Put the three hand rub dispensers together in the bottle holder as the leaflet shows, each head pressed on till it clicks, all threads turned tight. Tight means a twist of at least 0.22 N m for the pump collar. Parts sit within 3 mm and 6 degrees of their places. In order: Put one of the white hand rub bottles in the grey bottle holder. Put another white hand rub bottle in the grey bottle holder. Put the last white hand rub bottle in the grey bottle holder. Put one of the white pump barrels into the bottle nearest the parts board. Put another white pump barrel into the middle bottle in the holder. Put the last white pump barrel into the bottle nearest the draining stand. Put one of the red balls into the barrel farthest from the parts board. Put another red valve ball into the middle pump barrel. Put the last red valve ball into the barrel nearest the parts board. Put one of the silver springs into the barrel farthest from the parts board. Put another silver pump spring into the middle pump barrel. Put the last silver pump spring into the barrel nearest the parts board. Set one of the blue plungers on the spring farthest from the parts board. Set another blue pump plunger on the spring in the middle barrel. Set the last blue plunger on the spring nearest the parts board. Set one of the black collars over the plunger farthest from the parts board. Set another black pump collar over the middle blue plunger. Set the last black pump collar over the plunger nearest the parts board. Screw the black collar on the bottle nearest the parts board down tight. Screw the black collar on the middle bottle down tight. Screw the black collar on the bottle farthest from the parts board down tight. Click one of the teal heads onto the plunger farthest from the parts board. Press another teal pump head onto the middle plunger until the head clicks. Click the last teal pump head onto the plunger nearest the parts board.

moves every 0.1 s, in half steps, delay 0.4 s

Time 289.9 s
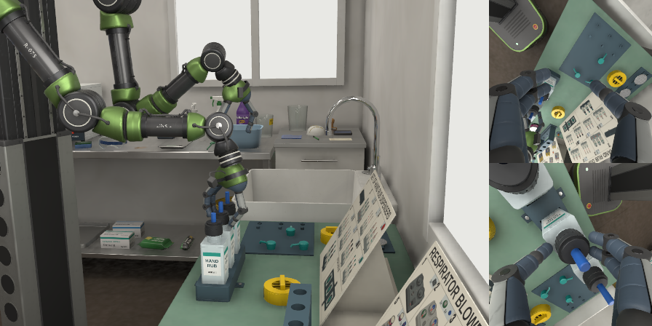C512 R478606585476596516421471554049t500466645i512533646m488533646e392534583 L489559660500600500594500534054t500536645i512465646m488465646e401548675

Rt500504500i500495500m500495500
Rt500499500i500501500
Rt500503499i500498499m500498499
Rt500510498i500493498m500494498
Rt500517495i500487497m500489497
Rt500517495i500487497m500488497
R496498500500514500500t500516495i500486497m500487497
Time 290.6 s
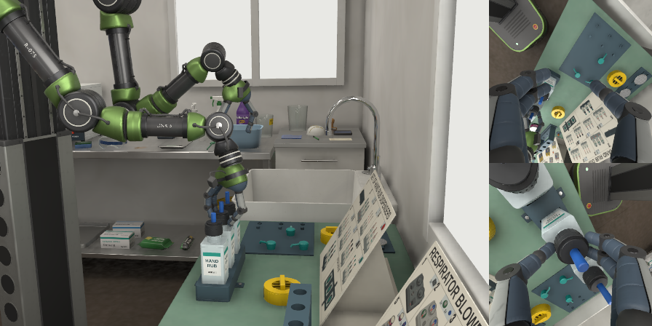C512 R478606585476596516421471554040t500470645i512528647m488527647e392534583 L489559660500600500594500534054t500536645i512465646m488465646e401548675

R495500497500540500500
R493500497500574500500
R493500497500604500500
R493500497500624500500
R492500498500636500500
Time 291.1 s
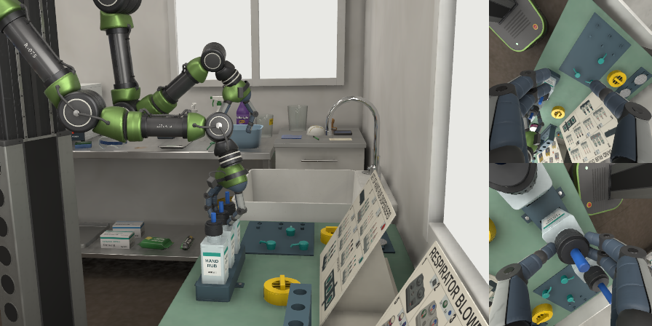C512 R478606585476596517424471558036t500473644i512527646m488526646e392534583 L489559660500600500594500534054t500536645i512465646m488465646e401548675

R492500498500640500500
R491500500500640500500
R493500501500638500500
R492500503500638500500
R494500504500634500500
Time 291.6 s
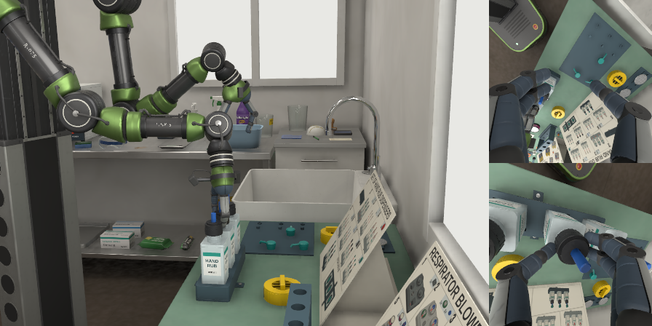C512 R477606584497596529491471595036t500473644i512527646m488526646e391534583 L489559660500600500594500534054t500536645i512465646m488465646e401548675

R494500504500632500500
R496500505500628500500
R498500504502628501500
R498500504502626501500
R498500504501626498500
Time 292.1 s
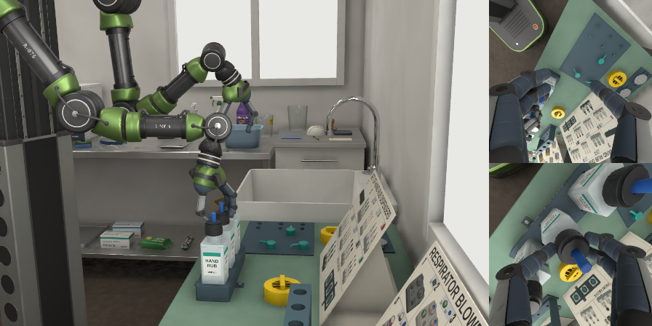C512 R476606585522596519571471564036t500473644i512527646m488526646e391534583 L488559660500600500594500534054t500536645i512465646m488465646e401548675

R498500504501628498500
R500500504501632498500
R501500503501634498500
R504500502500636500500
R502500501500638500500
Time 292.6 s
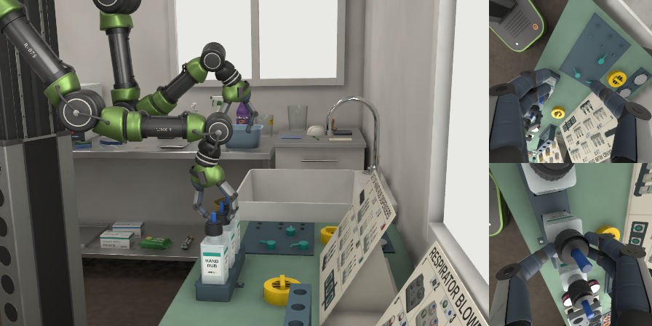C512 R477606585528596493593471479036t500473644i512527646m488526646e392534583 L488559660500600500594500534054t500536645i512465646m488465646e401548675

R503500499501640498500
R503500499501634498500
R501500498501620498500
R500500500501588498500
R498500499501550498500
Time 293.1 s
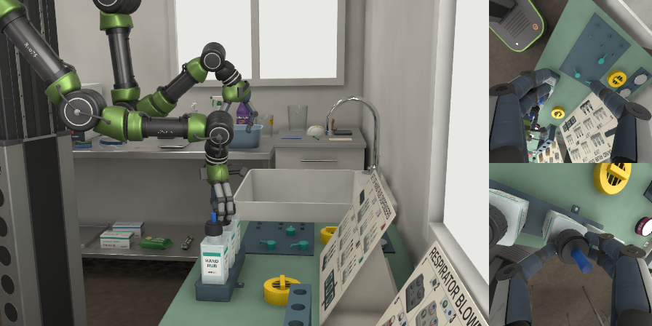C512 R477606586509595472532470410036t500473644i512527647m488526646e392533583 L488559660500600500594500534054t500536645i512465646m488465646e401548675

hold
R496500498498506499500
hold
hold
hold
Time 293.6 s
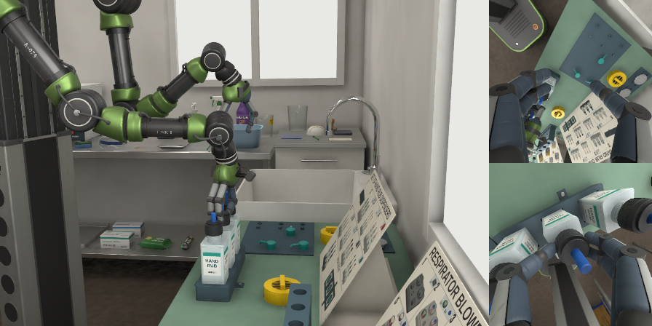C512 R478606586487596474458471414036t500473644i512527647m488526646e392534583 L489559660500600500594500534054t500536645i512465646m488465646e401548675

R496498498t500508498i500493498m500493498
R496496498t500499500i500499500m500499500
R496498498500496500500t500498500i500502500m500502500
R496498500500488500500t500498500i500503500m500503500
R496498500500464500500t500497500i500504500m500504500
R496498500500438500500t500497500i500504500m500504500
R494498499500406500500
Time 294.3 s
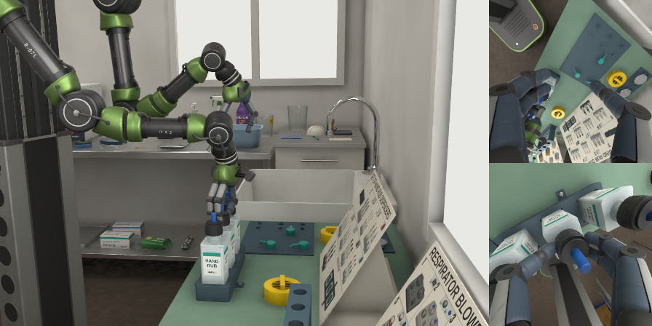C512 R477606586486596474456470415037t500472644i512527647m488526646e392534583 L489559660500600500594500534054t500536645i512465646m488465646e401548675

R491498500500382500500m500503500
R491498500500368500500t500499501
R492498498500364500500t500499501i500501500
R493498497501364503500t500499501
R493500497501366503500
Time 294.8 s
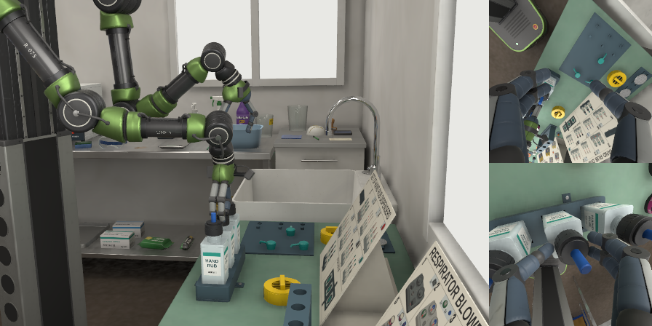C512 R477606585493595471478470407045t500468644i512531647m488530647e391534583 L489559660500600500594500534054t500536645i512465646m488465646e401548675

R495498496501368503500t500499500
R495498496500372500500
R495498496500374500500
R495500496499374502500
R497498497499374502500
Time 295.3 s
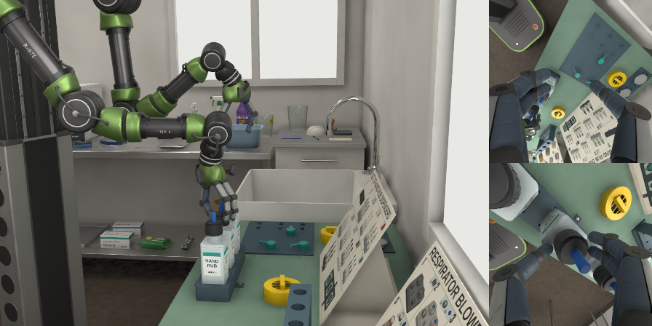C512 R477606585522595480572470437049t500466645i512533647m488533647e391534583 L488559660500600500594500534054t500536645i512465646m488465646e401548675

R500498496499374502500
R500498496500372500500
R500498496500368500500
R499500497500364500500
R501500498497362501500
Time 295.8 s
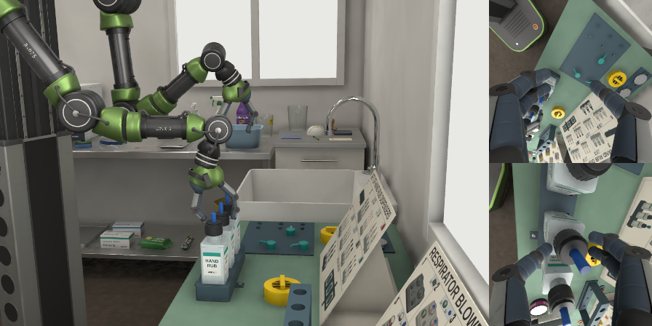C512 R477606585529596507593471523050t500466645i512533647m488533647e391534583 L488559660500600500594500534054t500536645i512465646m488465646e401548675

R501498498497362501500
R503498499498362499500
R502498501500362500500
R502498501500366500500
R502498501498378499500
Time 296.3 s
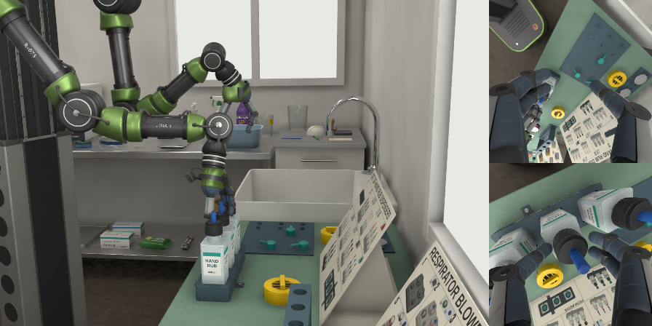C512 R477606584510596528531470590050t500466645i512533647m488533647e392534583 L489559660500600500594500534054t500536645i512465646m488465646e401548675

R500498500499398497500
R498500499501434498500
hold
R496498498500490500500
hold
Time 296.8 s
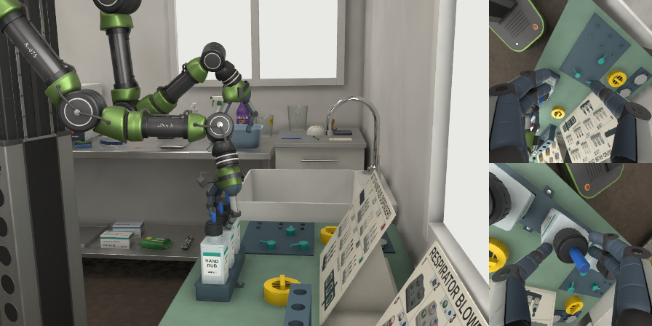C512 R478606585481596523440470575050t500466645i512533647m488533647e392534583 L489559660500600500594500534054t500536645i512465646m488465646e401548675

R497498501
Rt500504500i500496500m500496500
Rt500505500i500495500m500495500
Ri500495500m500495500
Rt500505500i500495500m500495500
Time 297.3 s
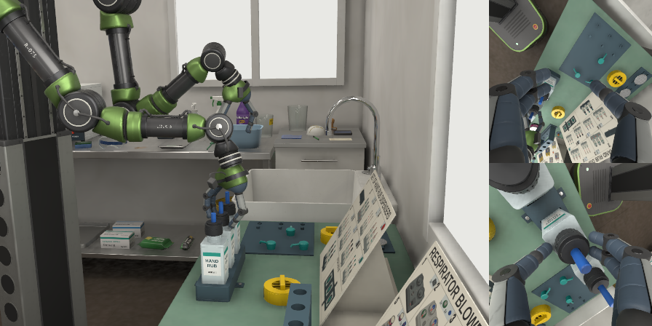C512 R478606584476596516421471554050t500466645i512533647m488533647e392534583 L489559660500600500594500534054t500536645i512465646m488465646e401548675

Rt500505500i500495500m500495500
Rt500502500i500495500m500495500
Ri500499500m500499500
Rt500514496i500489497m500490497
Rt500527489i500480493m500480493
Rt500536483i500472489m500473489
R496498498500506500500t500534484i500472489
R496498498500528500500i500471488m500472489
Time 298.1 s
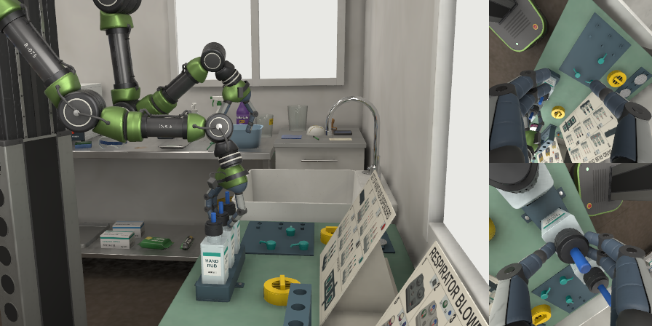C512 R478606585476596516421471554036t500473645i512526647m488525647e392534583 L489559660500600500594500534054t500536645i512465646m488465646e401548675

R495500497500558500500
R493500497500594500500i500471489
R491500496500620500500
R490500498500638500500
R490500498498644499500
R491500500498646499500
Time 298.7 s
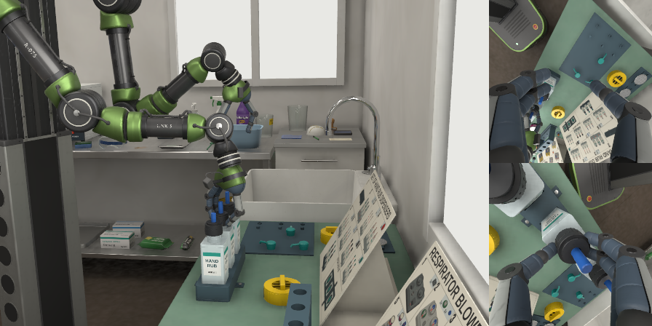C512 R478606585478596520430471565034t500475644i512526646m488525646e392534583 L489559660500600500594500534054t500536645i512465646m488465646e401548675

R493500501500646500500
R492500503500644500500
R494500504502642501500
R494500504502638501500
R496500505502636501500
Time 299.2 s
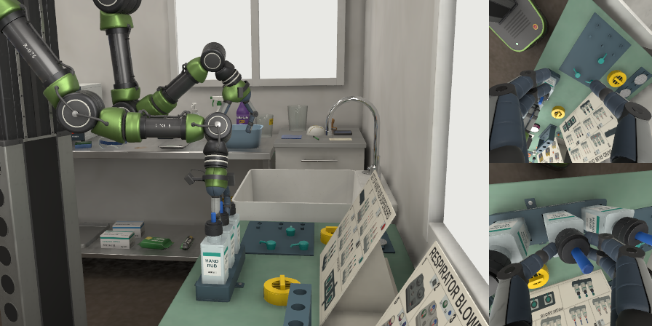C512 R477607585509596528526471592034t500475644i512526646m488525646e391534583 L488559660500600500594500534054t500536645i512465646m488465646e401548675

R498502504502634501500
R498502504500634500500
R498502504500634500500
R500502504501634498500
R502502505503638499500
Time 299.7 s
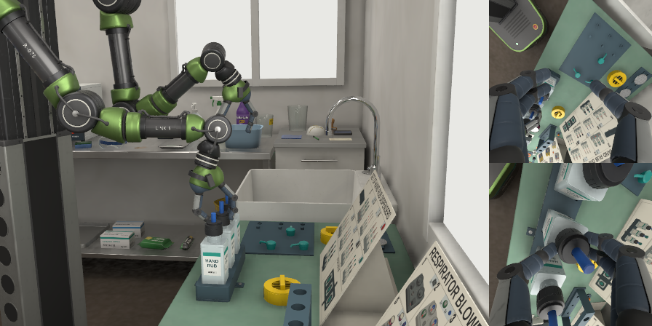C512 R476607585529596506593470523034t500475644i512526647m488525646e391534583 L488559660500600500594500534054t500536645i512465646m488465646e401548675

R503502503501642498500
R504502502501646498500
R504502500501644498500
R504502500502632496500
R504500500502612496500
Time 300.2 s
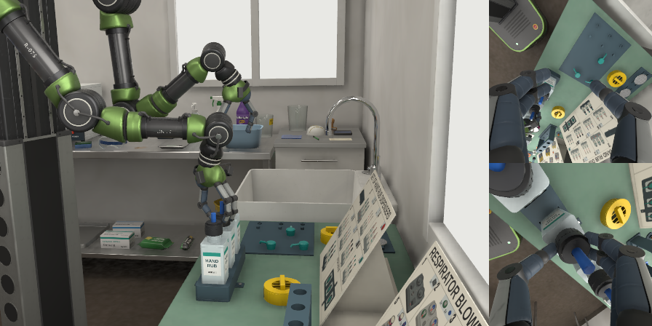C512 R476607586520596479569470434033t500475644i512526647m488525646e392534583 L488559660500600500594500534054t500536645i512465646m488465646e401548675

R503500499500574496500
R502500496
R500500496499514497500
hold
hold
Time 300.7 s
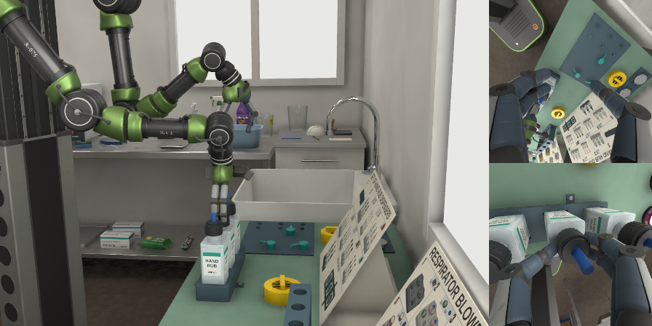C512 R477607586494596471485470406033t500475644i512526646m488525646e392533583 L489559660500600500594500534054t500536645i512465646m488465646e401548675

R500500496499522497500
R502500496499540497500
R502500496499538497500
Rt500532486i500471488
R497502497
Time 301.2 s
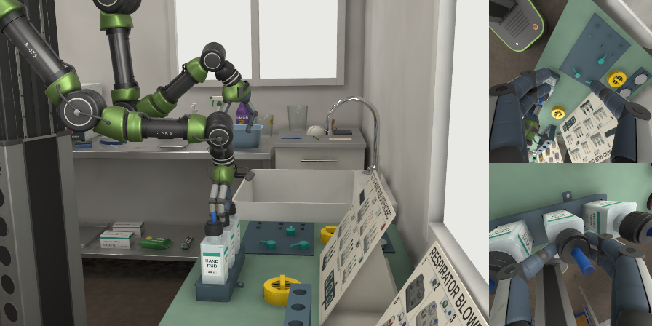C512 R477607586492596472476471408033t500475644i512526646m488525646e392534583 L488559660500600500594500534054t500536645i512465646m488465646e401548675

Ri500473489m500470488
hold
R495502497498506499500
R496502498497526501500
R497502497499544502500
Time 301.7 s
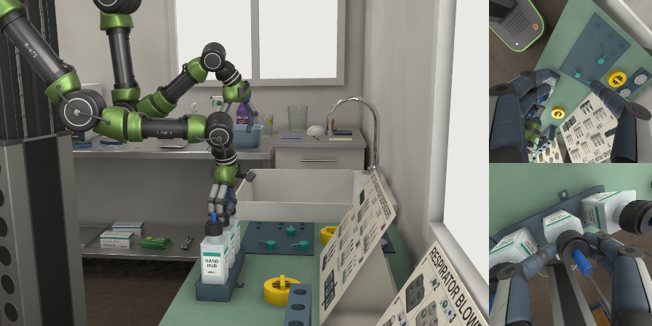C512 R478607586488596474460471413033t500475644i512524646m488526647e392534583 L489559660500600500594500534054t500536645i512465646m488465646e401548675

R496502498500540500500
Rt500531487m500468487
R491502500498512499500
hold
Ri500477491m500467486
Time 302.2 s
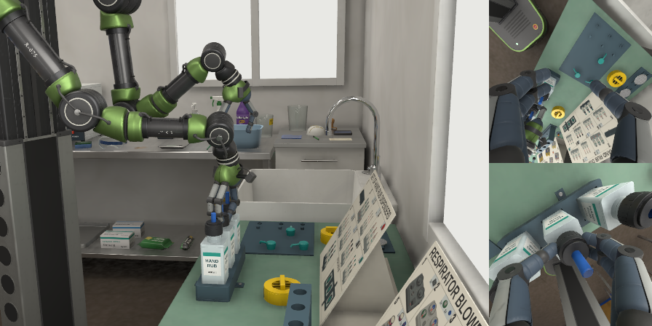C512 R478607586484596476448471420032t500475644i512523646m488527647e392533583 L489559660500600500594500534054t500536645i512465646m488465646e401548675

hold
hold
R494504499499516502500
R495504497499530502500
R494504499499528502500
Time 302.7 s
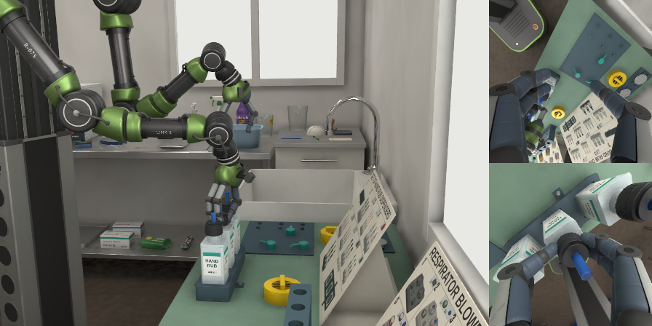C512 R478607586483596477442472424031t500476644i512521645m488527647e392534583 L488559660500600500594500534054t500536645i512465646m488465646e401548675

Rt500530487i500480492m500466485
hold
R493506501497504501500
hold
Ri500482493
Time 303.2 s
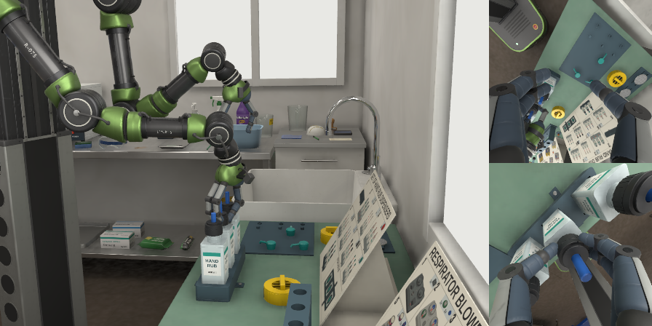C512 R478607585480596480433472431030t500476644i512519645m488527647e392534582 L489559660500600500594500534054t500536645i512465646m488465646e401548675

Rt500523491i500486495m500473490 Lt500502500i500498500m500498500
R490504502t500508498i500495499m500490498
R490502502t500499500i500501500m500501500
Rt500498500i500502500m500502500
R493500501t500497500i500503500m500503500 L496498498500498500500
R496486500t500496500i500504500m500503499 L495496487498488499500
R496468500t500489501i500514501m500507499 L492494470497476497500
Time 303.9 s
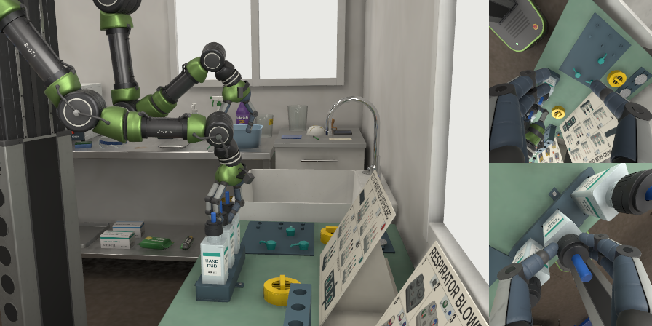C512 R478607585480596479432471432031t500476644i512519645m488528647e392534583 L488559660500600500594500534056t500537645i512464646m488464646e401548675

R498446499t500491501i500515501m500505499 L487494441493458486500
R496434500i500511502 L481496417487442472500
R484436506t500497501i500505501 L475502396471434458500
R465450510503502499500 L474506389457432450500
R432468504504504495500 L474508393441432455500
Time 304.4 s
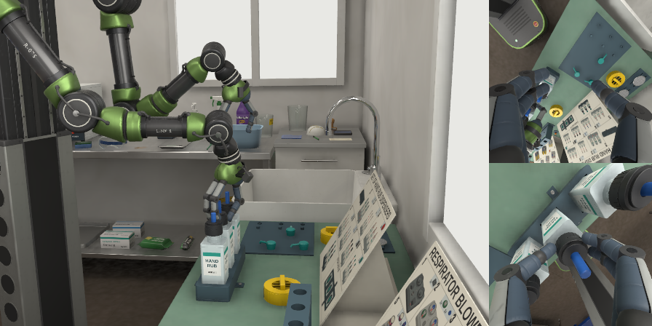C512 R478605586479596479432471433042t500470644i512525645m488533647e391534583 L488559658501600499592500539057t500538645i512463646m488463646e402548675

R405484487508506493500m500499500 L477510401429432467500
R381502461509508491500 L481510417422432484500
R371518436512510488500 L485510427419434498500
R369530416513512486500 L487510437419434509500
R374536405514512484500 L488510444418434515500
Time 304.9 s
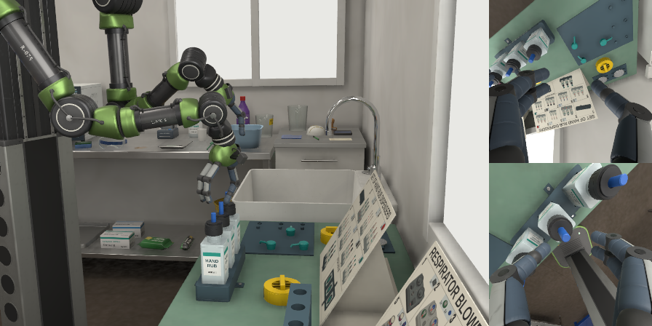C512 R473593587480596481431472433056t500463645i512536646m488537646e385538583 L485559637532593484562492578058t500538645i512463646m488463646e395548678

R385540396513512486500 L489510451422432521500
R392542391511512485500 L490508456424432527500
R405544386510512487500 L491508458428432533500
R420542386508510488500 L491508458428432537500
R443534399504508491500 L493508457432430542500
